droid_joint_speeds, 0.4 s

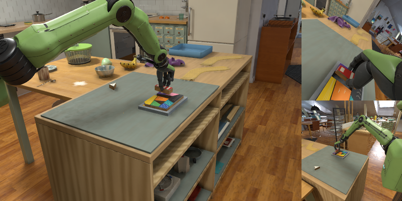R joints -56 140 77 5 151, 628 -442 86, 6 5 -100, 98 -20 5, 23, tips 15 27 125, 24 65 125, 7 66 125, -10 43 56. Torso joints 616. Base. Camera -464 -762 516, 86 31 -40, 32 -95 -3

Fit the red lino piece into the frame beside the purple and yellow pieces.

[0.00, 0.00, 0.01, -0.01, 0.00, 0.91, 0.000, 0.000, 0.000, 0.000, 0.000, 0.000, 0.000, 0.000, 0.000, 0.000, 0.000, 0.000, 0.000, 0.000, 0.000, 0.008]
